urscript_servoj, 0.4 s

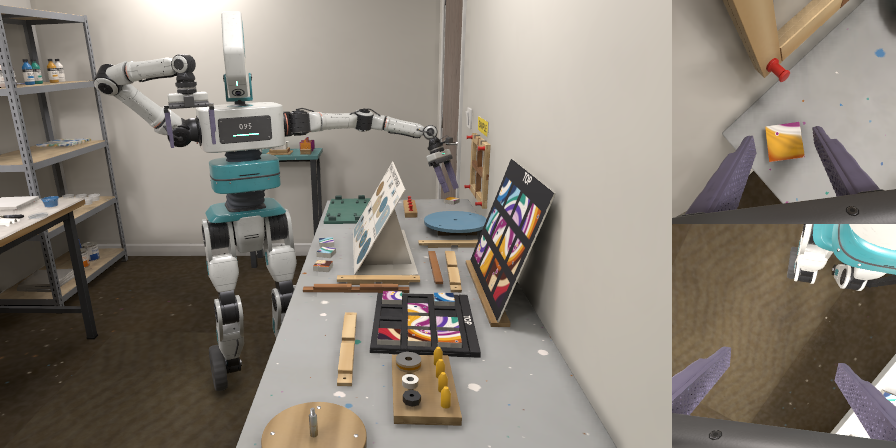R joints -19 133 58 115 -40 95 -123, 307 -212 368, 0 0 -100, 0 100 0, 128. L joints 99 102 -114 45 -66 57 -35, 243 859 67, 38 20 -90, 48 -88 0, 70. Torso joints 390. Base. Camera 2161 -347 633, -90 31 -31, 34 94 -4
servoj([-0.3376, 2.3263, 1.0143, 2.0108, -0.7041, 1.6628, -2.1436]) # right
rq_move(0) # right
servoj([1.7222, 1.7815, -1.9817, 0.7857, -1.1511, 0.9895, -0.6062]) # left
rq_move(115) # left
set_torso([0.390])
set_base([0.000, 0.000, 0.0000])

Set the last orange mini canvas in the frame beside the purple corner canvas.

servoj([-0.3380, 2.3273, 1.0143, 2.0104, -0.7039, 1.6632, -2.1435]) # right
servoj([1.7234, 1.7761, -2.0105, 0.7826, -1.1323, 0.9680, -0.6093]) # left
